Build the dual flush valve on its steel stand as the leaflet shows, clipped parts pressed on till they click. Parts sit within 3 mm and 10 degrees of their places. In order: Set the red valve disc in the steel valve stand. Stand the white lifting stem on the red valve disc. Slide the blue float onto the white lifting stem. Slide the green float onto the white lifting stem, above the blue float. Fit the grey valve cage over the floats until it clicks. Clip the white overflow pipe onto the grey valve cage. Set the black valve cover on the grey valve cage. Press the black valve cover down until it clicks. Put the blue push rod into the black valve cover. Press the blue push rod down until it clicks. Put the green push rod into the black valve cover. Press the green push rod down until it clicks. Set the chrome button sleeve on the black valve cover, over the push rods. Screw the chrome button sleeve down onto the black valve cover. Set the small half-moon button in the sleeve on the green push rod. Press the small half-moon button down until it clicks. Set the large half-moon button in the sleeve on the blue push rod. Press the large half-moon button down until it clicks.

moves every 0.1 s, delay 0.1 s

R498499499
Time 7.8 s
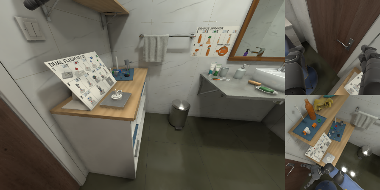C531 R437477319429550450441496580152t500408677i515590678m485590678e604468311 E516531

B501498502
R499500499 B504494506
B507489513
B511484519
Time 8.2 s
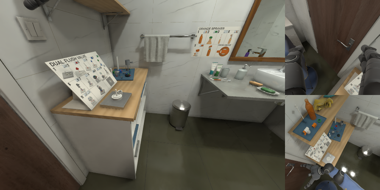C531 R437477319429550450441496581152t500408677i515590678m485590678e605468311 E516531

B515478525
B519473532
B522468538
B525463543
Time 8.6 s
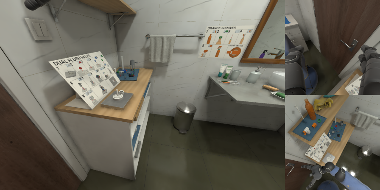C531 R437477319429550450441496580152t500408677i515590678m485590678e605468311 E516531

B529459548
B532455553
B535451557
B537448561
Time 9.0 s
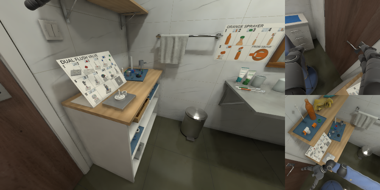C531 R437477319429550450441496580152t500408677i515590678m485590678e605468311 E516531

B539446564
B541445566
B542443568
B543441570
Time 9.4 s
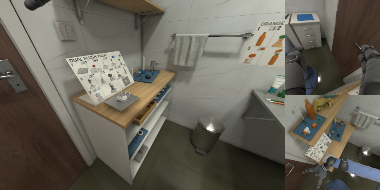C531 R437477319429550450441496580152t500408677i515590678m485590678e604468311 E516531

B544440570
B544441570
B543442570
B542442569
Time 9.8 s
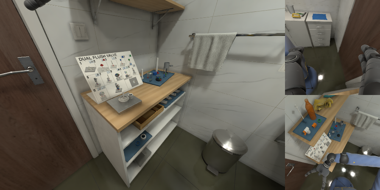C531 R437477319429550450441496580152t500408677i515590678m485590678e604468311 E516531

B541443567
R499499499 B540445565
B538448562
B536451559
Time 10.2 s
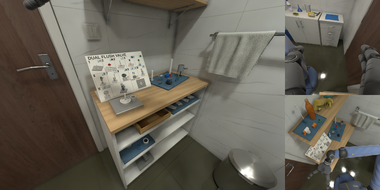C531 R437477319429550450441496580152t500408677i515590678m485590678e604468311 E516531

B533454555
B530457550
B527461544
B524466539
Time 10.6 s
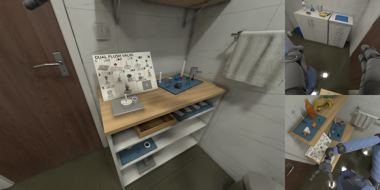C531 R436477319429550450441496580152t500408677i515590678m485590678e604468311 E516531

B520471534
B517476528
B513481522
B509487516
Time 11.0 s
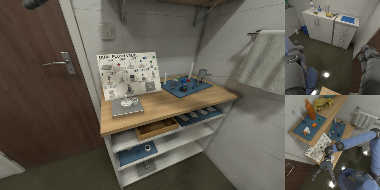C531 R436477319429550450441496580152t500408677i515590678m485590678e604468311 E516531

B505493509
hold
hold
hold
